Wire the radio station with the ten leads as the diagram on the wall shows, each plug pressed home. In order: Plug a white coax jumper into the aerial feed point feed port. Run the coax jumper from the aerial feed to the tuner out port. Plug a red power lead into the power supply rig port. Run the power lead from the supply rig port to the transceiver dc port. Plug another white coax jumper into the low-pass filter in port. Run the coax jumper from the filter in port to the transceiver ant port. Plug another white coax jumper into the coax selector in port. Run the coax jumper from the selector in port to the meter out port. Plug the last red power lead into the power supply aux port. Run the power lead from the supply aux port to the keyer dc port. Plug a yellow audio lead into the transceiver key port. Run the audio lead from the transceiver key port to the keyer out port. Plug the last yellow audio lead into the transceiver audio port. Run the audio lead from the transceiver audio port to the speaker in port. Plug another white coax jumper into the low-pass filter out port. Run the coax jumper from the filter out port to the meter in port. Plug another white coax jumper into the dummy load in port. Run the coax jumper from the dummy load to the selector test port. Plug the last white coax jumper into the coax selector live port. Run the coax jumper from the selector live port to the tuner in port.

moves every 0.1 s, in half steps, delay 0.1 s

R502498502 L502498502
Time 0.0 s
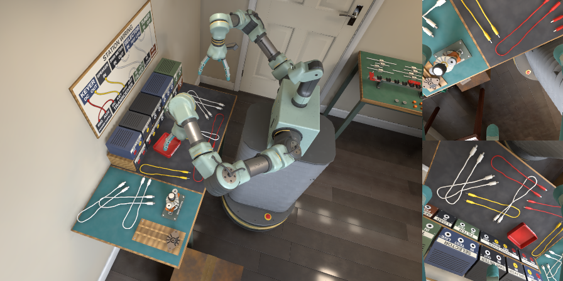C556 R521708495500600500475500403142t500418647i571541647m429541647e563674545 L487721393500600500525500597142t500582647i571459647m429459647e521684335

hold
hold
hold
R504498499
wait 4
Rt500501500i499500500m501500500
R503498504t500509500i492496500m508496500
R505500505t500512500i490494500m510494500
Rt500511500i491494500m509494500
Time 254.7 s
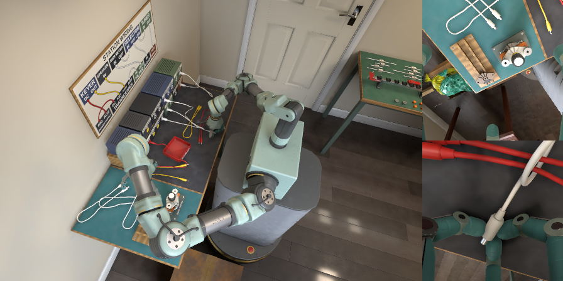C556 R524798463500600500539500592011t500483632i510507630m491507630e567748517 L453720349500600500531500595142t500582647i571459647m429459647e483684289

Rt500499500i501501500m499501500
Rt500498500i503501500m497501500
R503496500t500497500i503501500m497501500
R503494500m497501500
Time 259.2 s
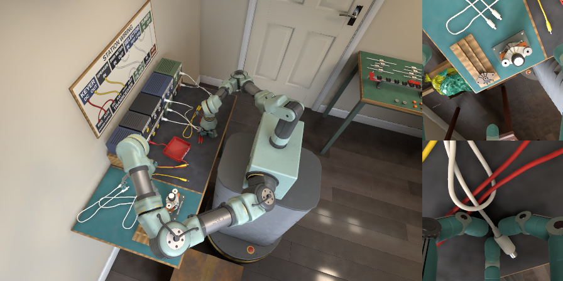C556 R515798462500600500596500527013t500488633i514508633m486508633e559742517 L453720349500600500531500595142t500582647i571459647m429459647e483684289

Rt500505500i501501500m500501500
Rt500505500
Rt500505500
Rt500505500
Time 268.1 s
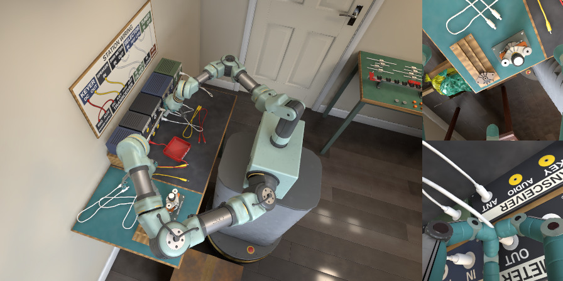C556 R457768478453587515412456480000t500497632i510505632m493502632e540714511 L453720349500600500531500595142t500582647i571459647m429459647e483683289

R500498500500500500500
R503496500
hold
R500496500
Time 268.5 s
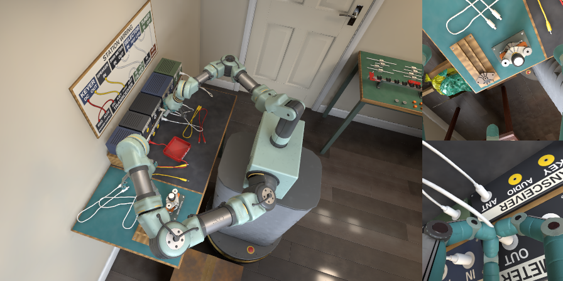C556 R457768478453587515412456480000t500497633i510505633m492502632e541714511 L453720349500600500531500595142t500582647i571459647m429459647e483683289

hold
hold
R500496500500500503500
R500494500500502503500
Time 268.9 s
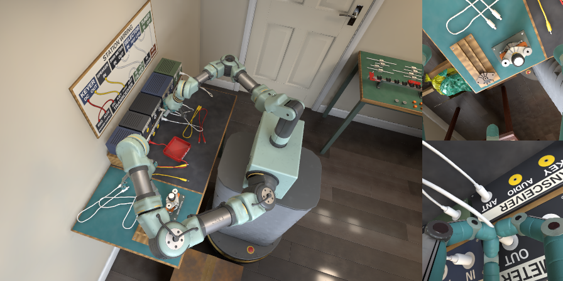C556 R457768478453587515412456480000t500497633i510505633m492503632e541714511 L453720349500600500531500595142t500582647i571459647m429459647e483683289

R497492500
R496492502500502503500
R493492502
R490492502
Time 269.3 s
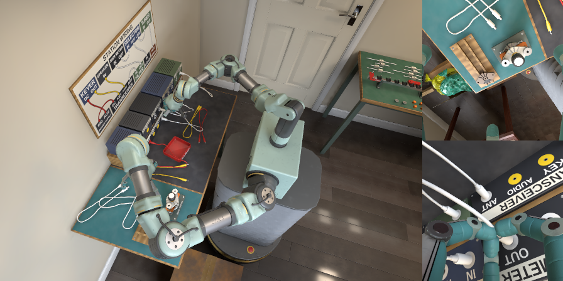C556 R457768478453587516412456481000t500497633i511505633m492503632e541714511 L453720349500600500531500595142t500582647i571459647m429459647e483683289

R487494505
R485494505
R483494506
R480494506
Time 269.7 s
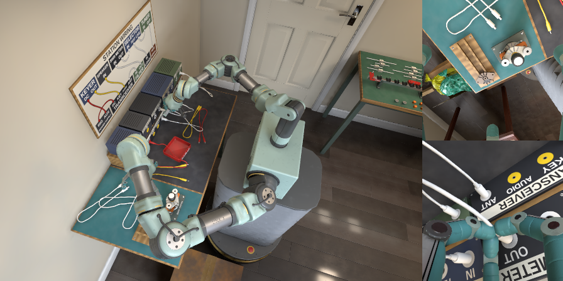C556 R456768478453587515413456481001t500495633i511504633m491502632e540714511 L453720349500600500531500595142t500582647i571459647m429459647e483683289

R478496506
R480496506
R479496508
R475496509
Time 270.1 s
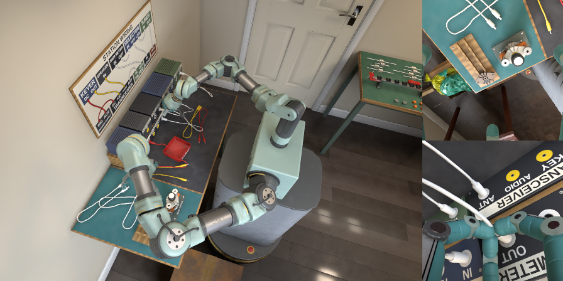C556 R455767479452587515413455481003t500494633i513503633m491502632e539714510 L453720349500600500531500595142t500582647i571459647m429459647e482683289

R473498508
R476500505t500509496i488500495m507500497
R476500505
Rt500510494i486500494m509500495
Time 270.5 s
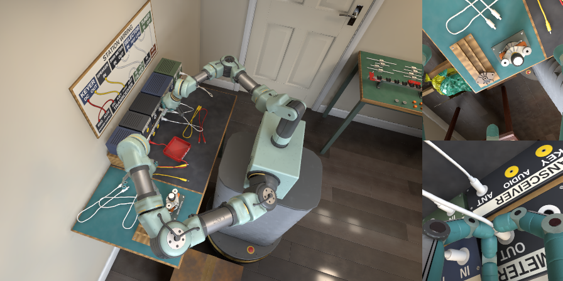C556 R454767479452586516413455481005t500493634i515500633m491501632e539714510 L453720349500600500531500595142t500582647i571459647m429459647e482683289

R499500499
Rt500512493i485500493m510499494
Rt500512492i484499492m510499493
Rt500512492m511498493
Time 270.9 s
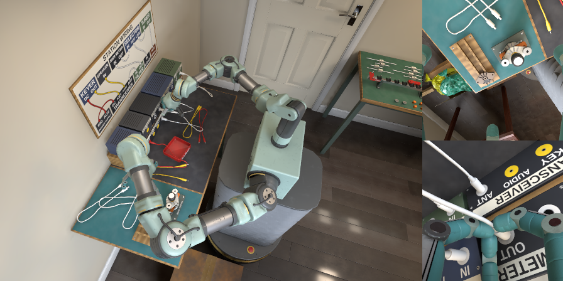C556 R454767479452586516413455481004t500494634i515501633m491501632e539714510 L452721349500600500531500595142t500582647i571459647m429459647e482683289

Rt500513492i483498491m512498492
Rt500513491i482497490m513497491
E506500
Rt500514490i481496489m514496490 E526500
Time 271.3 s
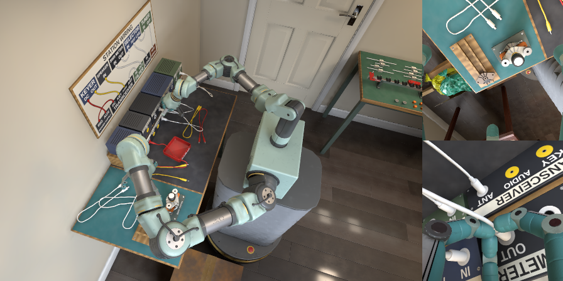C556 R454767479452586516413455481004t500494634i515502633m491501632e539714510 L453720349500600500531500595142t500582647i571459647m429459647e482683289

E554500
Rt500514489i480495487m515495488 E574500
E574500
Rt500515488i479494486m516494487 E552500
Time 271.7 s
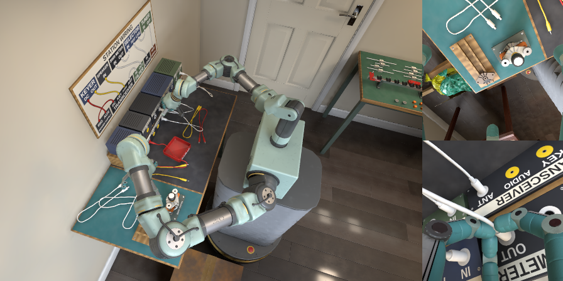C556 R454767479452586516413455481004t500495634i515502633m491501632e539714510 L453720349500600500531500595142t500582647i571459647m429459647e483683289

hold
Rt500516487i477494485m517494486
Ri477493484m518494485
Rt500517486i476493483m519493484
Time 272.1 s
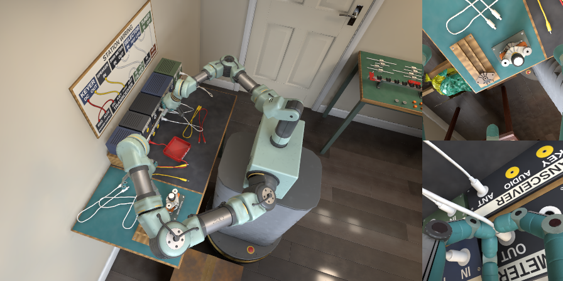C556 R454767479452587516413455481003t500495634i515502633m491501632e539714510 L453720349500600500531500595142t500582647i571459647m429459647e483683289

hold
Rt500518485i475492482m520493483
Rm519492483
R498498496t500510490i481495487m514496488
R500496496t500496496i493502495m502502496
R502496495t500486499i502507499m493507500
R505496496t500484500i503508500m491509501
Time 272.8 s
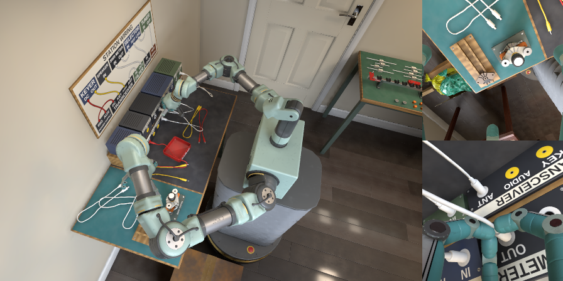C556 R454768479452586516413455481007t500491631i515503631m489502630e539714510 L452720349500600500531500595142t500582647i571459647m429459647e483683289

R507490496t500486501i505507501m491509502
R510482497t500495500i503505501m493509502
R522474494497500495500t500500501i501502501m495507502
R537466489496498487500t500502500i499500500
